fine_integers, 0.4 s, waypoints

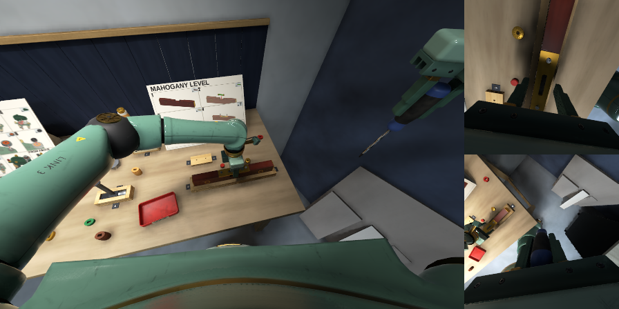R 334 -373 432, 0 -2 -100, -30 -95 2, 29. L 428 -33 81, 0 -1 -100, -99 -13 0, 50. Base. Head -4 54. Camera 108 -5 628, 58 -4 -81, -6 -100 0
33356,-37291,43188,30855,-4790,96,2929,42793,-3340,8085,23575,-20636,91,5015,0,0,0,-631,9497

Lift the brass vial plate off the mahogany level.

33352,-37268,43215,30854,-4790,95,0,42856,-3369,7778,23628,-20579,108,5015,1,-1,0,-644,9492
